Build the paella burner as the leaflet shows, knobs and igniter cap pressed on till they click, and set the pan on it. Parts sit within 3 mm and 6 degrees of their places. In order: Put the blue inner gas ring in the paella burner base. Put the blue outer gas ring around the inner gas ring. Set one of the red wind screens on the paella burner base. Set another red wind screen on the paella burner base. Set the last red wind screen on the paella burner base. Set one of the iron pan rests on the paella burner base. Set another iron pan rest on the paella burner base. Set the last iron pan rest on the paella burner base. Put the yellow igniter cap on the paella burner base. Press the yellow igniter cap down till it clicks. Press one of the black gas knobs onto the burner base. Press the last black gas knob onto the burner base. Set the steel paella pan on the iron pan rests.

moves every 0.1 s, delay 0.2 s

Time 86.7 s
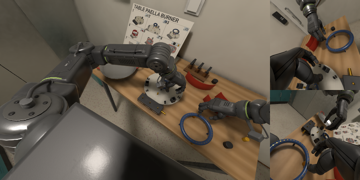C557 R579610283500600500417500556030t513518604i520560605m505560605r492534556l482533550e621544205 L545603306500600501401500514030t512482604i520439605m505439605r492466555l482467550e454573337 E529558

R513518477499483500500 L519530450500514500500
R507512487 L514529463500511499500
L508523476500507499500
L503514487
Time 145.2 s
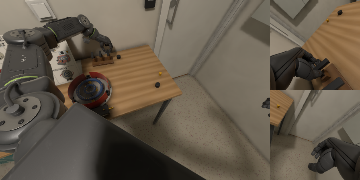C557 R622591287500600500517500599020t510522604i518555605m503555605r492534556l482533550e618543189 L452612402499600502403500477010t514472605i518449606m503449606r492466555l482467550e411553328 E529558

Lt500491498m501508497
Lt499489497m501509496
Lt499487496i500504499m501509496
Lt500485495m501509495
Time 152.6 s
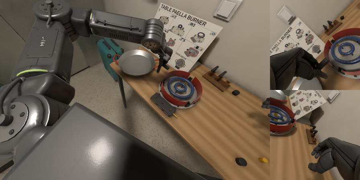C557 R622591287500600500517500599020t510522604i518555605m503555605r492534556l482533550e619543192 L532591349498600502420500440007t514470605i518450606m505451605r492466555l482467550e436539338 E529558

B501492554
B501493549
B501494542
B500495536
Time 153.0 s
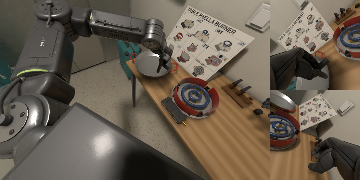C557 R622591287500600500517500599020t510522604i518555605m503555605r492534556l482533550e619543191 L532591349498600502420500440007t514470605i518450606m505451605r492466555l482467550e437539338 E529558

B500496531
B500497524
B500498517
B500498511
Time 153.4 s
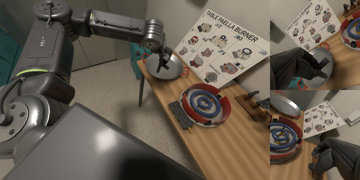C557 R622591287500600500517500599020t510522604i518555605m503555605r492534556l482533550e618543190 L532591349498600502420500440007t514470605i518450606m505451605r492466555l482467550e438539339 E529558

hold
hold
hold
hold
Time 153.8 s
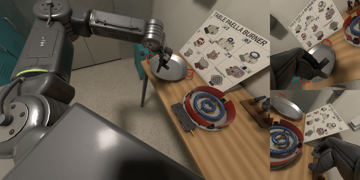C557 R622591287500600500517500599020t510522604i518555605m503555605r492534556l482533550e618543189 L532591349498600502420500440007t514470605i518450606m505451605r492466555l482467550e439539339 E529558

E498500
E483496
E455490
E421483
E392477
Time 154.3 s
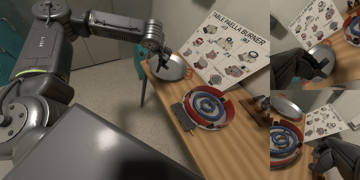C556 R620591292500600500513500599020t510522604i518555605m503555605r492534556l482533550e619543193 L528591350498600502422500437007t514470605i518450606m505451605r492466555l482467550e435539337 E527557

E372473
E366472
E375473
E398478
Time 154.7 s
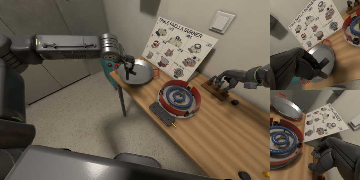C551 R581593339499600500467500594020t510522604i518555605m503555605r492534556l482533550e625545251 L472593350498600501459500409007t514470605i518450606m505451605r492466555l482467550e395541296 E500551

E432485
hold
hold
hold
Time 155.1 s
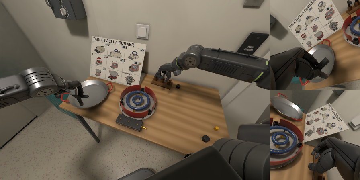C545 R530595363499600500431500573020t510522604i518555605m503555605r492534556l482533550e606547301 L426595329498600500500500400007t514470605i518450606m505451605r492466555l482467550e378542248 E476546

hold
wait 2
L501498499
L506494501
L512489503500499500500
